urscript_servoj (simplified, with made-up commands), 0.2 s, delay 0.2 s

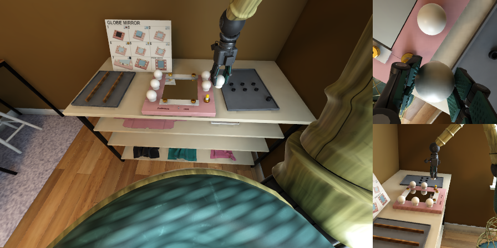R joints 162 7 -12 119 -5 -42 -6, 608 -365 142, 0 0 -100, -8 -100 0, 49. Torso joints 460. Base. Head -19 52. Camera 121 -25 521, 58 -20 -79, -33 -95 0
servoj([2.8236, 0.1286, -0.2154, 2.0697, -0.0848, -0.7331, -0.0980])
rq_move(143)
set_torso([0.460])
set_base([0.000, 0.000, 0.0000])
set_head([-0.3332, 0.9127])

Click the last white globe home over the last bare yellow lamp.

servoj([2.7654, 0.0816, -0.1336, 2.0677, -0.0367, -0.6862, -0.0412])
rq_move(172)
set_base([0.000, 0.000, -0.0003])
set_head([-0.3317, 0.9127])
